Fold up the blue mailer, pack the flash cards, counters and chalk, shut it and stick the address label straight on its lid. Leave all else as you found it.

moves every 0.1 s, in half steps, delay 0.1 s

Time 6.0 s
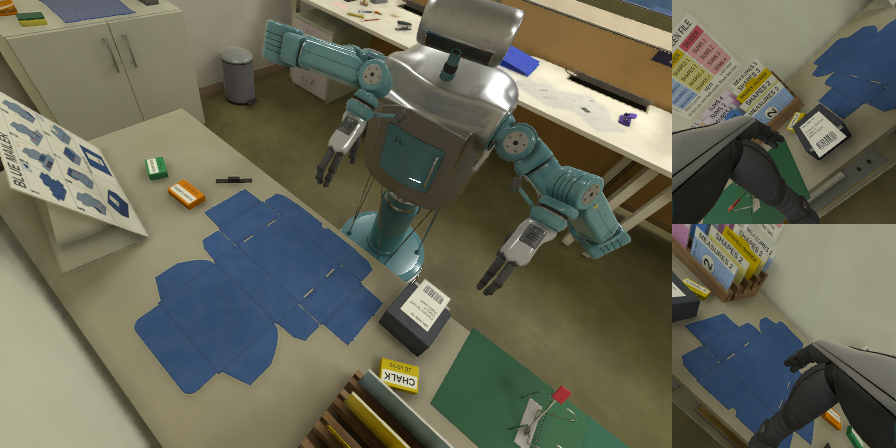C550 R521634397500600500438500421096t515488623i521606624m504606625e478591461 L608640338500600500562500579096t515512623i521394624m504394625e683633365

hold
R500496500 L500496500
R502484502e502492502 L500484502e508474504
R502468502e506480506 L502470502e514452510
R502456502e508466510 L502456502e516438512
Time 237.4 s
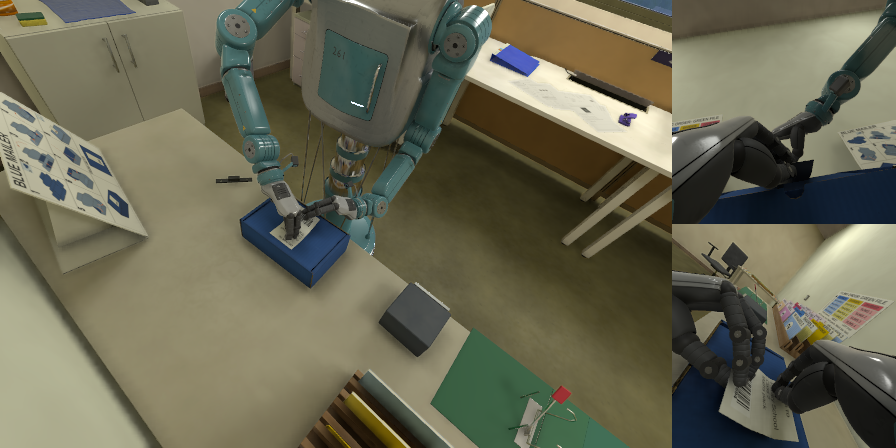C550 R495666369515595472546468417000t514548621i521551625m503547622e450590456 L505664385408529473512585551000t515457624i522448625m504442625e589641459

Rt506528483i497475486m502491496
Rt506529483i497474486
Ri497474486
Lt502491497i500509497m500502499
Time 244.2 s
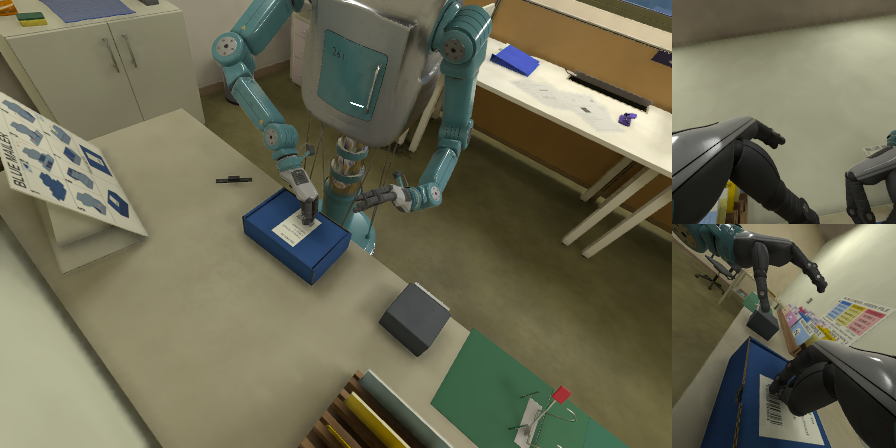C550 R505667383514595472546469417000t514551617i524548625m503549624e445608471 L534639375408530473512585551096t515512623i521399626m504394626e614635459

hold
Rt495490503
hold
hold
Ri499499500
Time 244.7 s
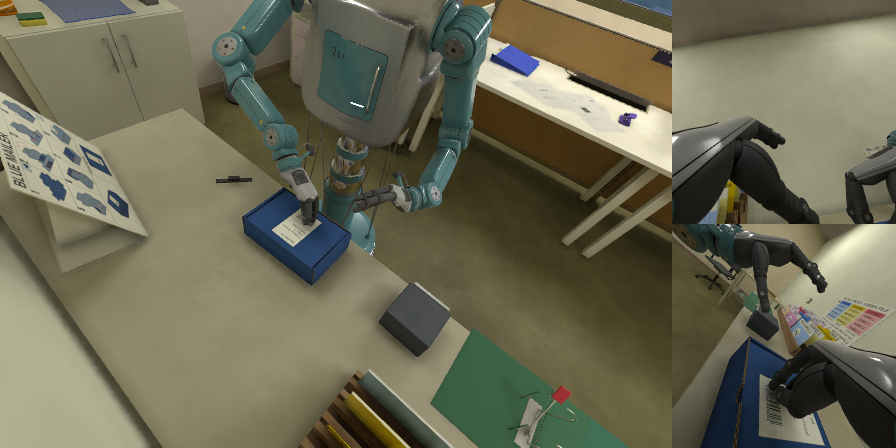C550 R505667383514595472546469417000t514547619i526551625m503549624e445608471 L534639375408529473512585551096t515512623i521399626m504394626e614635459

Ri498499500 L500500500
Ri497498499
Rt497496501
hold
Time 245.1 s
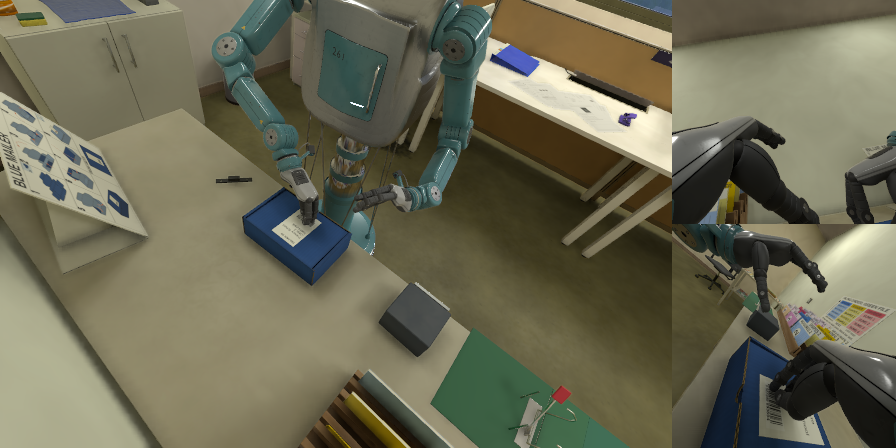C550 R505667383514595472546469417000t512543620i523550625m503549624e445608471 L534639375408529473512585551096t515512623i521399626m504394626e614635459

Ri499499500 L500500500
hold
R498500502t497493502i500503501m499504502
R496476504t497476505i502520505m498522506
R482452510t496455503i502545502m499545504
R454440523t501451499i499549498m499548500
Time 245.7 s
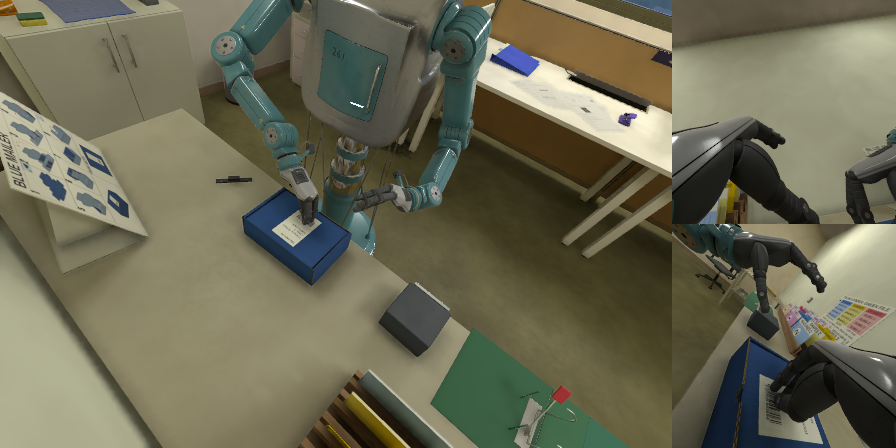C550 R504665383514595473546469417004t510535622i523554627m502555627e443607471 L534639375408530473512585551096t515512623i521399626m504394626e614635459

R431442535t503465497m502533497
R419446544t504481497i497521495m503519496
R417448546
R417448546t502498500
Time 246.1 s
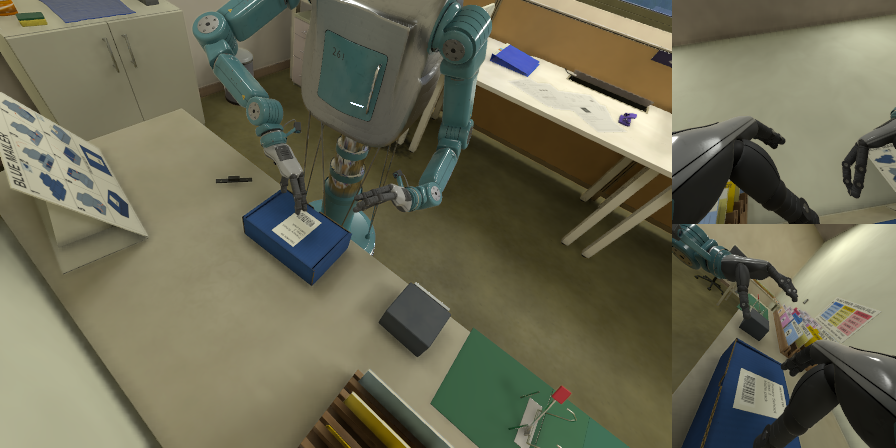C550 R492653390514595473546469417096t511488622i522598627m502602627e430599479 L534639375408529473512585551096t515512623i521399626m504394626e614635459

R419450542m500502499e443426551
R425454538t502501501
R445466529
R472484515
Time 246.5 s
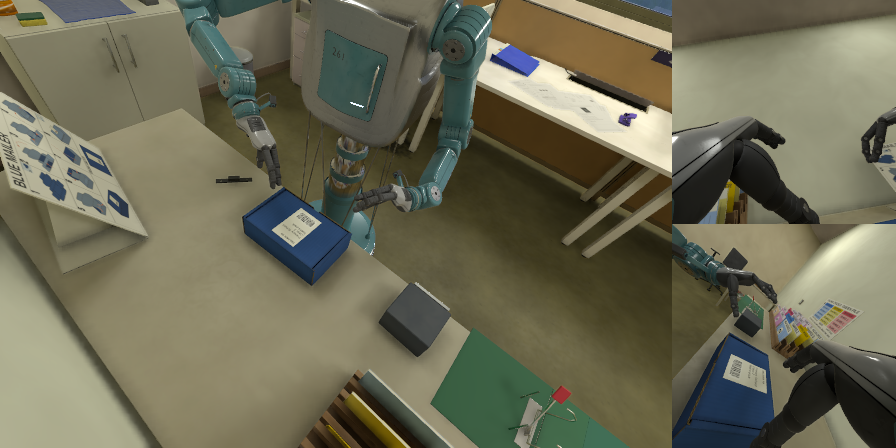C550 R475642399514595472546469417096t513486622i521602625m504607626e418585490 L534639375408529473512585551096t515512623i521399626m504394626e614635459

R492496504502500500500t501501500
hold
Rm501500500
hold
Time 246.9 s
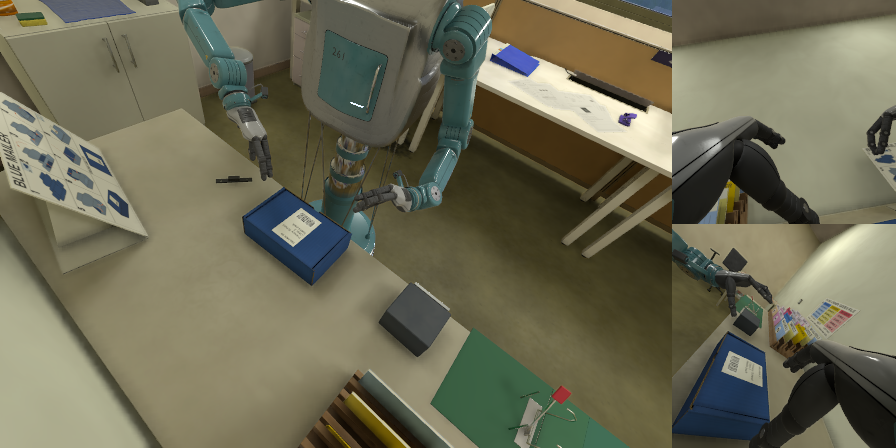C550 R471640401514595473546469416096t514488623i521603625m504607625e416581492 L534639375408529473512585551096t515512623i521399626m504394626e614635459

hold
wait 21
Li500496499
hold
hold
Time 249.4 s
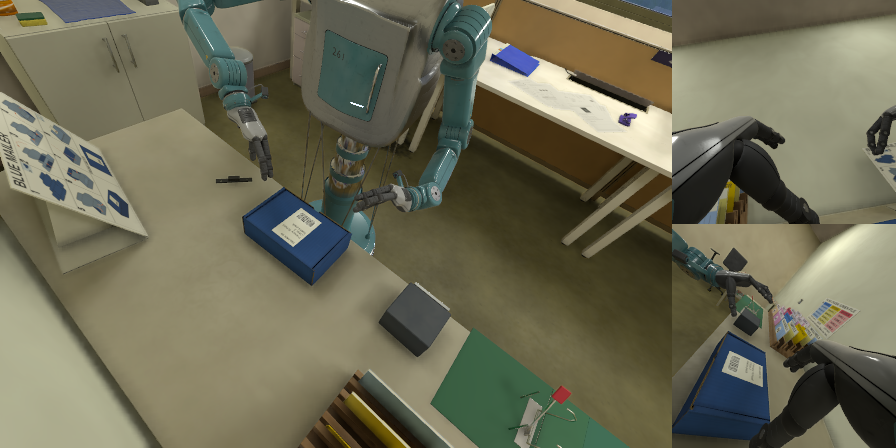C550 R471640401514595473546470416096t515488622i521603625m504607625e417581492 L534639375408530473512585551096t515512623i521396625m504394626e614635459

hold
hold
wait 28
R526510481
R553522463
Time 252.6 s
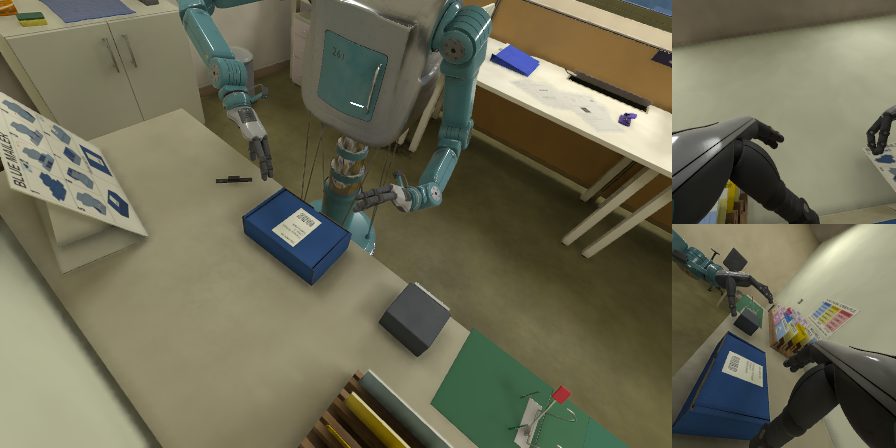C550 R471640401514595473546470416096t515488622i521604625m504607625e417581492 L534639375408530473512585551096t515512623i521394624m504394626e614635459

R573530451
R579530446
R581530444
R581532444
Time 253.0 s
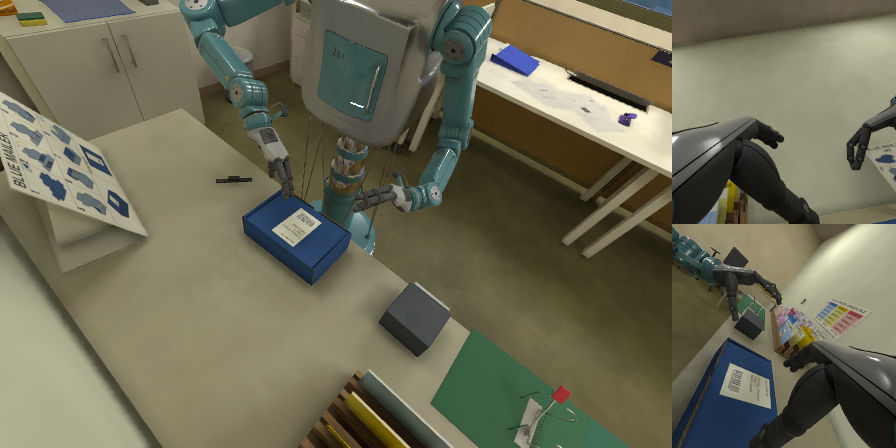C550 R487646390514595474546470416096t515488622i521604625m504607625e425590481 L534639375408530473512585551096t515512623i521394624m504394626e614635459

R581532444e571536439
R581532444e575530442
R571536451e575528452
R559542461e569528465
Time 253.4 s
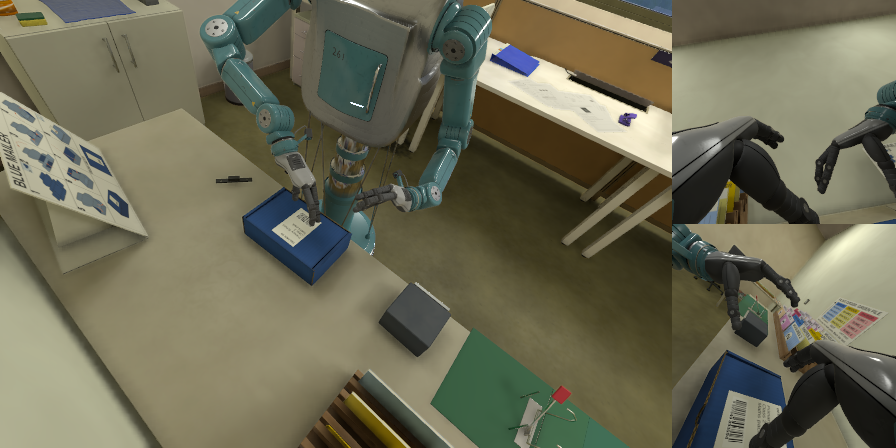C550 R504653378514595474546470416096t515488622i521604625m504607625e440598468 L534639375408530473513585551096t515512623i521394624m504394626e614635459

R537546473e552524479
R520544486e536522489
R506538494e522518498
R502528498e514514502
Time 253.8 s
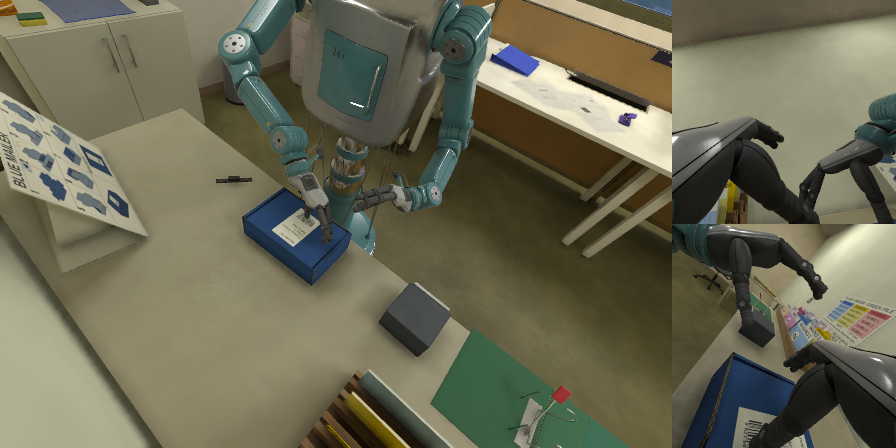C550 R511662373514595474546470416096t515488622i521604625m504607625e451603462 L534639375408530473512585551096t515512623i521394624m504394626e614635459

R498520502t501501501e506510502
Re504510506
R496520502
hold
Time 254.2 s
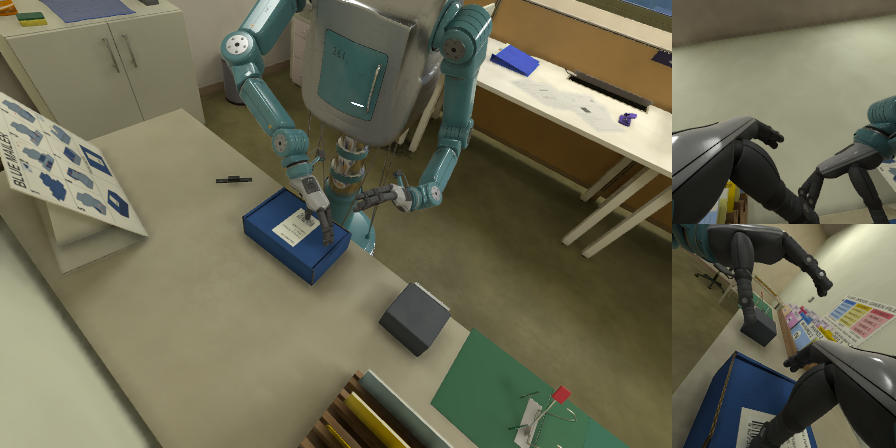C550 R511663373514596475546471416096t514487623i521604625m504607625e453603461 L534639375408529473512585551096t515512623i521394624m504394626e614635459

Rt503501501
R496518502496502498500 L500500498
hold
R496518502
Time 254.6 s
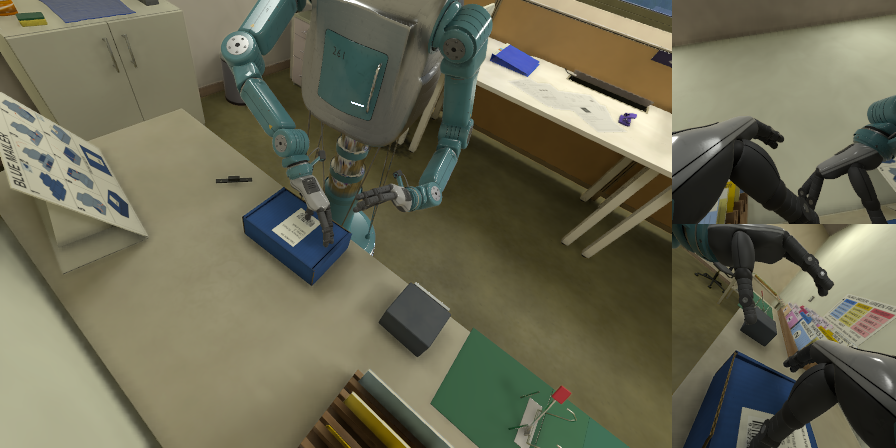C550 R512663373513596474546471416096t514488623i521604625m504607625e453603461 L534639375408529473512585551096t515512623i521394624m504394626e614635459

Rt504501501
R496506502
R494484504
R482462512t504500500
R461450531t500499500
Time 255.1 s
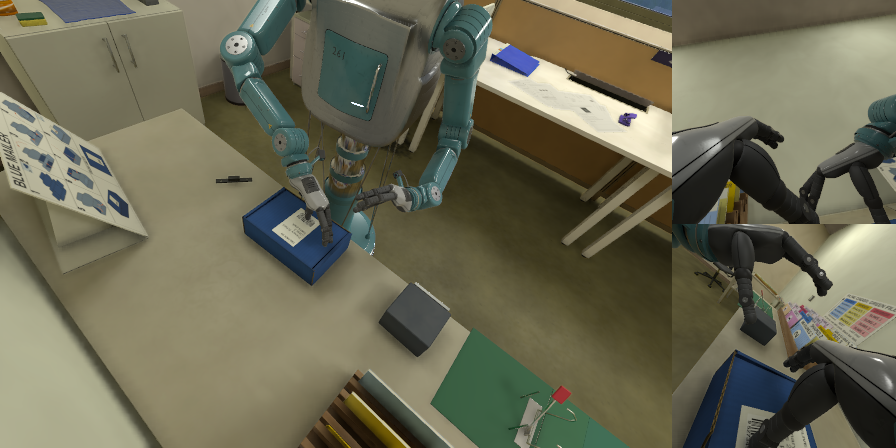C550 R511662374513596474546471416096t516489623i521604625m504607625e452603462 L534639375408530473512585551096t515512623i521394624m504394626e614635459

R439452547t498499500e421474544
R429456555
R425460560
R425460562t499500500
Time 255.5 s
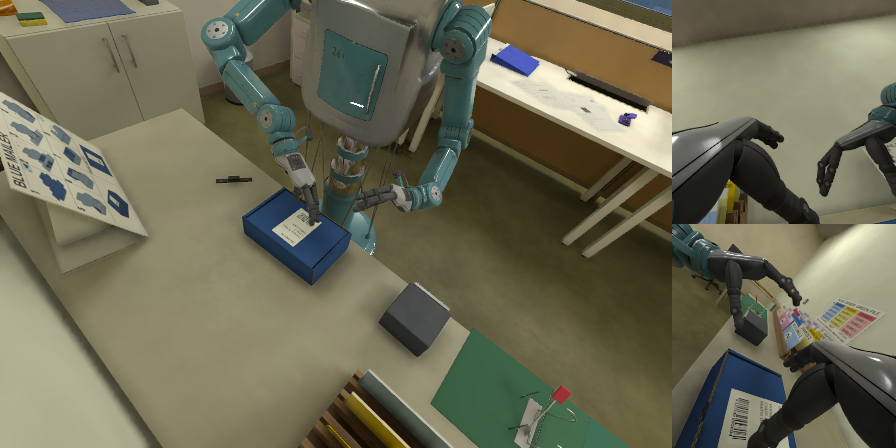C550 R500652382514595472545469416096t516488623i521604625m504607625e438599470 L534639375408529473512585551096t515512623i521394624m504394626e614635459

R425460562
R425462562
R427464557
R435466553
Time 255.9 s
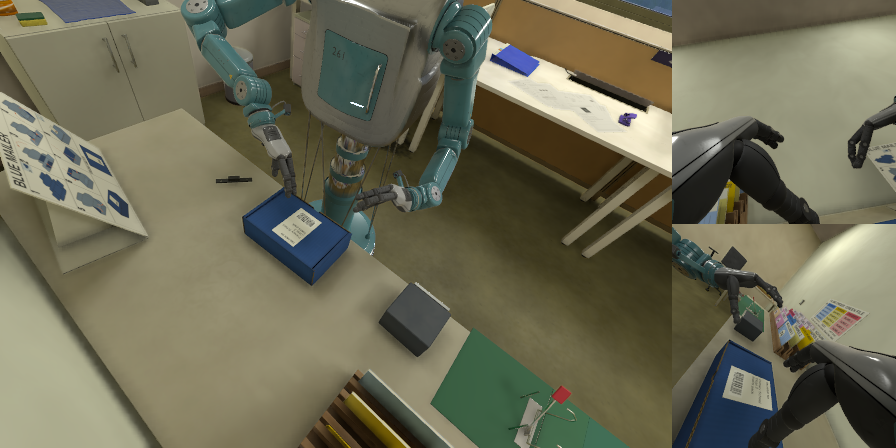C550 R484644395514595472545469416096t515488623i521604625m504607625e423591485 L534639375408529473512585551096t515512623i521394624m504394626e614635459

R453474541e469454543
R476488520e484470520
Re496490502
hold
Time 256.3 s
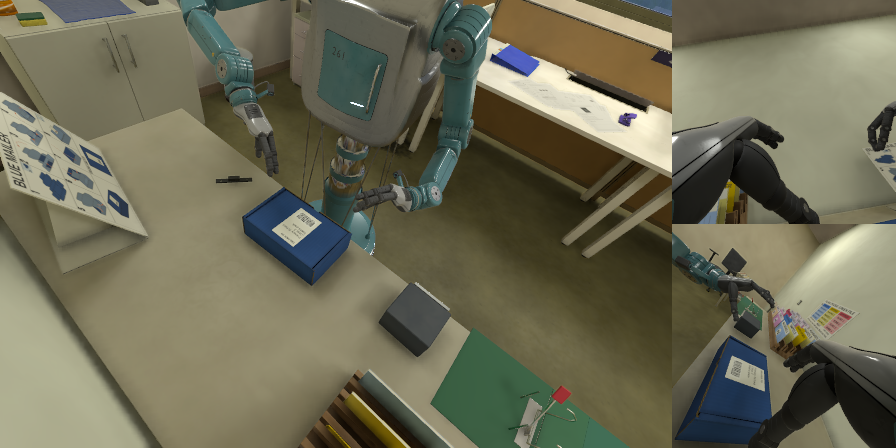C550 R474638403514595472545469416096t515488623i521604625m504607625e416583494 L534639375408529473512585551096t515512623i521394624m504394626e614635459

hold
hold
R500500500
hold
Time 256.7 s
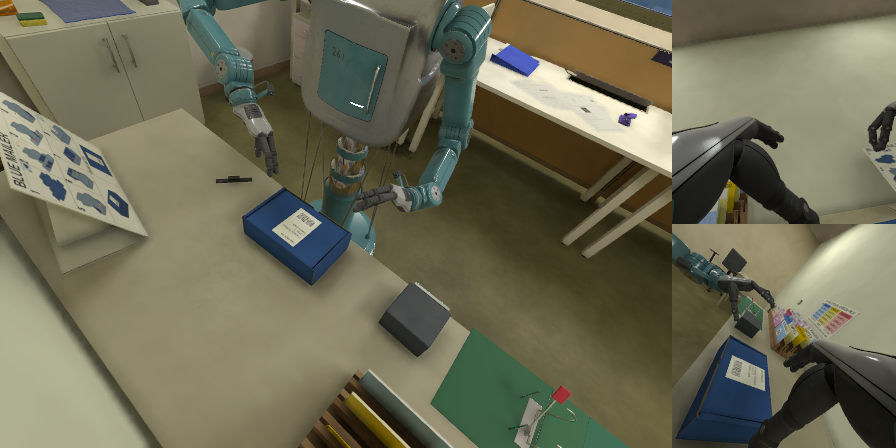C550 R474638403514595473545469416096t515488623i521604625m504607625e416583494 L534639375408529473512585551096t515512623i521394624m504394626e614635459

hold
hold
hold
hold
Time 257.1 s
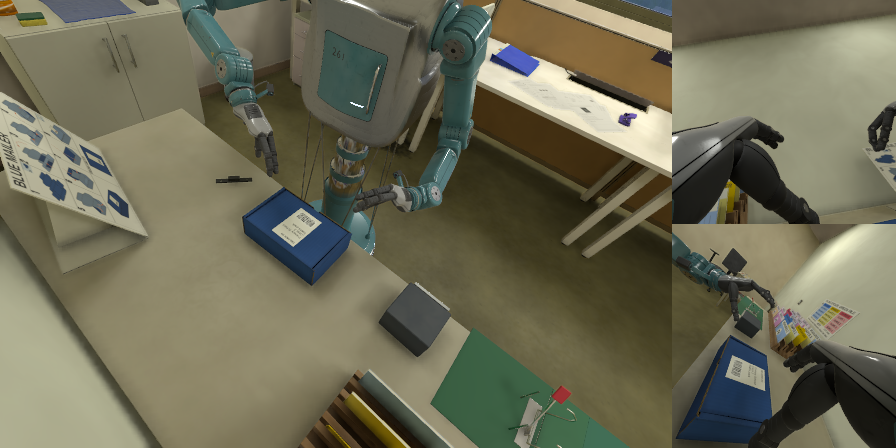C550 R474638403514595473545469416096t515488623i521604625m504607625e416583494 L534639375408530473512585551096t515512623i521394624m504394626e614635459

hold
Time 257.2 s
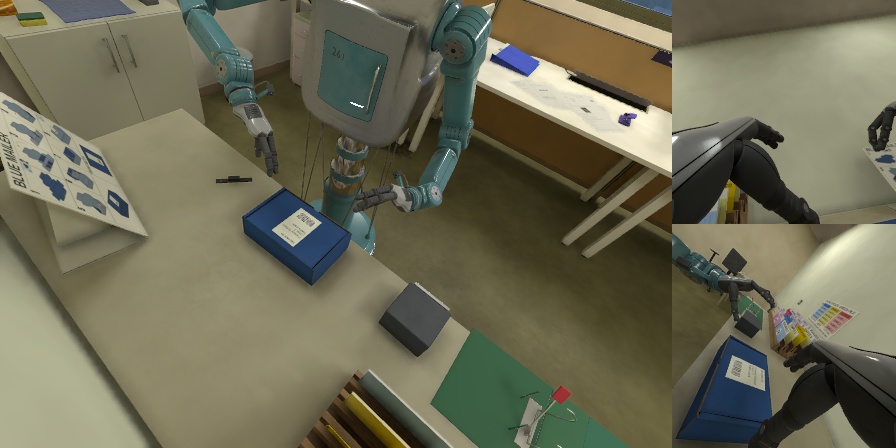C550 R474638403514595473545469416096t515488623i521604625m504607625e416583494 L534639375408530473512585551096t515512623i521394624m504394626e614635459

hold
hold
hold
hold
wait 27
done
